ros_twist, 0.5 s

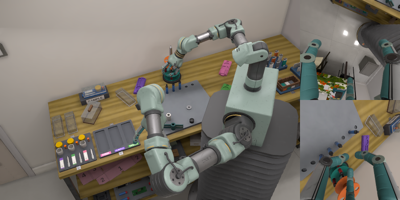R 530 -369 176, 43 19 -88, 85 -40 33, 34, tips 0 -11 146, 19 11 146, -35 21 147. L 338 302 463, 0 0 -100, 0 -100 0, 142, tips 0 82 147, 71 -41 147, -71 -41 147. Base. Camera 30 933 1429, 30 -61 -73, -93 -36 -8

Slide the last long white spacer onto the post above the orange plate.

right_twist: {linear: {x: -0.111, y: 0.199, z: -0.056}, angular: {x: 0.00, y: -0.03, z: 0.68}}
right_gripper: {position: 0.034}
right_thumb: {thumb_x: 0.000, thumb_y: 0.000, thumb_z: 0.000}
right_index: {index_x: 0.000, index_y: 0.000, index_z: 0.000}
right_middle: {middle_x: 0.000, middle_y: 0.000, middle_z: 0.000}
left_twist: {linear: {x: -0.001, y: 0.000, z: 0.000}, angular: {x: 0.00, y: 0.00, z: 0.00}}
left_gripper: {position: 0.142}
left_thumb: {thumb_x: 0.000, thumb_y: 0.000, thumb_z: 0.000}
left_index: {index_x: 0.000, index_y: 0.000, index_z: 0.000}
left_middle: {middle_x: 0.000, middle_y: 0.000, middle_z: 0.000}
cmd_vel: {linear: {x: 0.000, y: 0.000}, angular: {z: 0.000}}
